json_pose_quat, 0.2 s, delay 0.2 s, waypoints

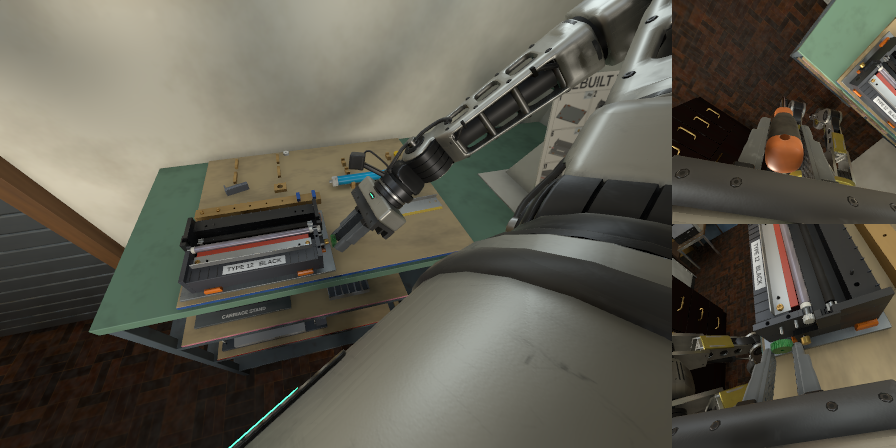R 293 -205 59, 18 70 -69, 89 -41 -18, 21. L 336 249 288, 0 0 -100, 0 -100 0, 33. Base. Head -38 51. Camera 100 -46 419, 50 -38 -78, -61 -79 0
{"right": {"position": [0.293, -0.205, 0.059], "rotation": [0.276, -0.794, -0.466, -0.276], "gripper": 0.021}, "left": {"position": [0.336, 0.249, 0.288], "rotation": [0.001, -1.000, -0.002, 0.002], "gripper": 0.033}, "base": [0.000, 0.000, 0.000], "head": [-0.656, 0.894]}

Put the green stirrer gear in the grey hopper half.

{"right": {"position": [0.296, -0.202, 0.054], "rotation": [0.275, -0.792, -0.468, -0.279], "gripper": 0.000}, "left": {"position": [0.337, 0.250, 0.288], "rotation": [0.001, -1.000, 0.006, 0.002], "gripper": 0.000}, "head": [-0.647, 0.892]}
